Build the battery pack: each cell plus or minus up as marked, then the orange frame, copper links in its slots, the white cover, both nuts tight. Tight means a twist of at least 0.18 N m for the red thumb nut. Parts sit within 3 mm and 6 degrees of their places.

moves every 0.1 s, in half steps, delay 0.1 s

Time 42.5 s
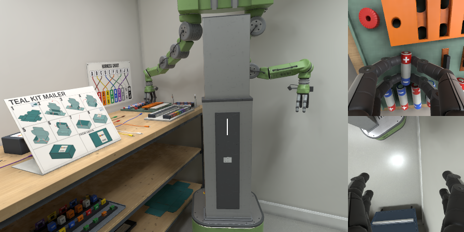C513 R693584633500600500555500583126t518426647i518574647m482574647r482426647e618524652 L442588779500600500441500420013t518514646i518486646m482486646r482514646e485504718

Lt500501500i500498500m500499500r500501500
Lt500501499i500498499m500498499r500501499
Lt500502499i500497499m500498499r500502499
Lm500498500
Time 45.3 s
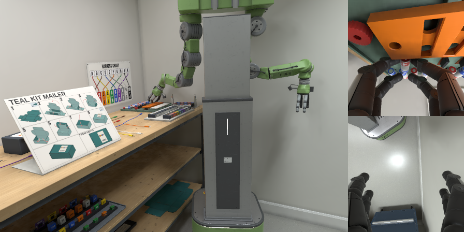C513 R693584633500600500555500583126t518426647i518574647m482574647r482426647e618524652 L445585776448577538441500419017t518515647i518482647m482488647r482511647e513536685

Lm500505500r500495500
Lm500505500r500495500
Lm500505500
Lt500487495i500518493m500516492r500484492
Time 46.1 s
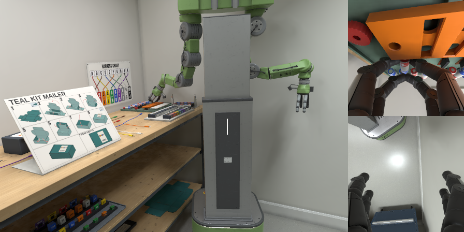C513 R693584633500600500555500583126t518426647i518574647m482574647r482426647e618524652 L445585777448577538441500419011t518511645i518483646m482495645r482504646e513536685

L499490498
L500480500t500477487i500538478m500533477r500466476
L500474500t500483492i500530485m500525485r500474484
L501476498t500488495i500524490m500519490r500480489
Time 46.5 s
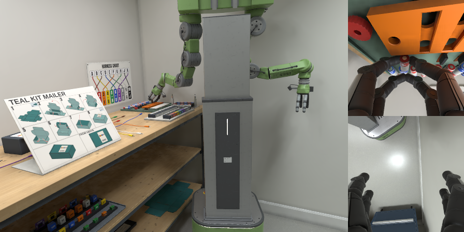C513 R693584633500600500555500583126t518426647i518574647m482574647r482426647e618524652 L444583777448577538441500419011t518511645i518483646m482495645r482504646e513535685

L501484498
hold
L501496498
hold
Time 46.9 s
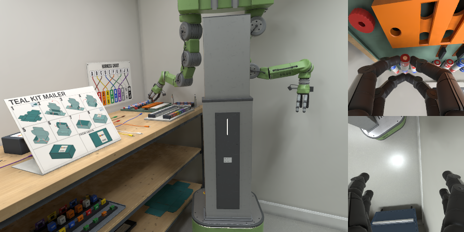C513 R693584633500600500555500583126t518426647i518574647m482574647r482426647e618524652 L444580777448577537441500419012t518512646i518484646m482494646r482504646e513535685

hold
Re500498500 L504496493501496496500e501508498
L508490488503494490500
L513482481502488484500
L518476472502482476500
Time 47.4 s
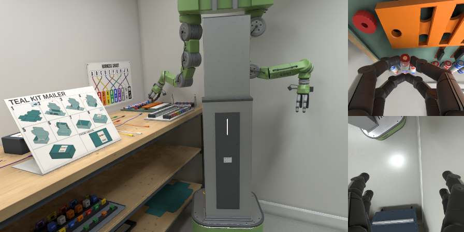C513 R693584633500600500555500583126t518426647i518574647m482574647r482426647e618524652 L446579775450579537444503417012t518512646i518484646m482494646r482504646e513536684

L522476465504478470500t500484492i500525488m500522487r500478487
L525474461505476466500t500481490i500530485m500526484r500474483
L528474458506472462500t500478488i500534482m500530481r500470480
L529474454505470460500t500476486i500537478m500533477r500466476
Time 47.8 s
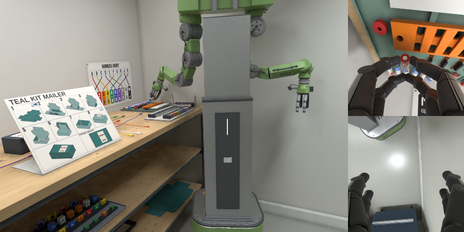C513 R693584633500600500555500583126t518426647i518574647m482574647r482426647e618524652 L451574767464587532461517409012t518512646i518484646m482494646r482504646e512534682

L533476449506468456500t500473484i500541474m500536473r500463472
L534476445507464452500t500471482i500544470m500539469r500460468
L534478443505464450500
L536478443505464450500m500539470e497492479
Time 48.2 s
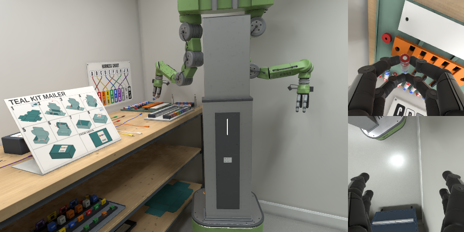C513 R693584633500600500555500583126t518426647i518574647m482574647r482426647e618524652 L458570758483594530488529405011t518511646i518484646m482495645r482504646e512533679

L536480443507464450500
L536480443507464450500
L537482442505464450500
L537482442505464450500
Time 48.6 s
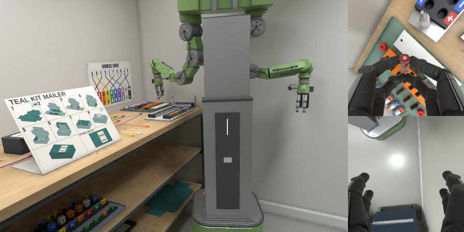C513 R693584633500600500555500583126t518426647i518574647m482574647r482426647e618524652 L468565745512593536529531410011t518511646i518484646m482495645r482504646e514530671

L538484442507464450500
L538488444507464450500
L538492444505466450500
L535494447506468454500
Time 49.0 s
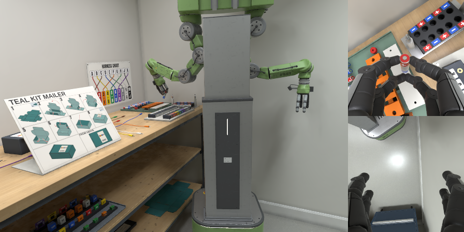C513 R693584633500600500555500583126t518426647i518574647m482574647r482426647e618524652 L475561734531584545558521421011t518511646i518484646m482495645r482504646e518527665

L528498456506472462500
L523502467504478470500
L516502478502486478500t500474485i500542474m500536473r500463472
L510502486502492486500t500480489i500534481m500529481r500470480
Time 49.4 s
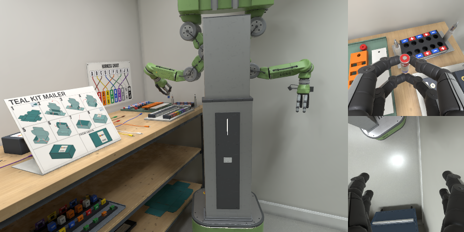C513 R693584633500600500555500583126t518426647i518574647m482574647r482426647e618524652 L483560724543570557578503438011t518511646i518484646m482495645r482504646e527524660

L504502493500496494500t500486493i500526488m500521488r500478487
Lt500488495i500524490m500519490r500480489
hold
Lt500486494
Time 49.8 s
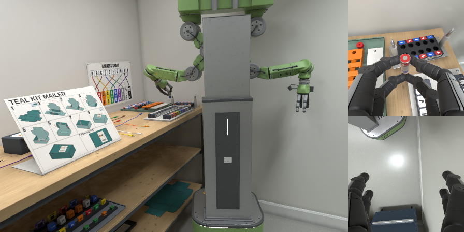C513 R693584633500600500555500583126t518426647i518574647m482574647r482426647e618524652 L483561723544568558580500440012t518512646i518484646m482494646r482504646e527524660

hold
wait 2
L498500499
hold
hold
